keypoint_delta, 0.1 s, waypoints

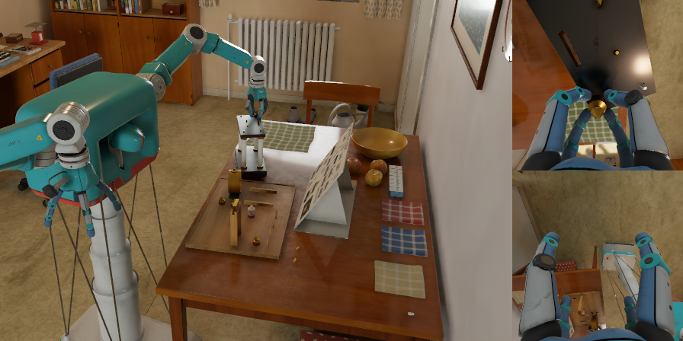R -362 639 959, -1 100 0, -45 -1 89, 126, tips 0 -73 123, 72 0 123, 0 72 123, -72 0 123. L 16 884 2118, -1 100 -1, -89 -1 -46, 29, tips 0 21 124, 21 0 123, 0 -22 123, -21 0 123. Base. Camera 1847, 1 48 88, 100 -2 0

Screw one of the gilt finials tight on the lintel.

R500500500 L500499499502501485500500519t500505500i504500500m500496500r495500500 B500500500
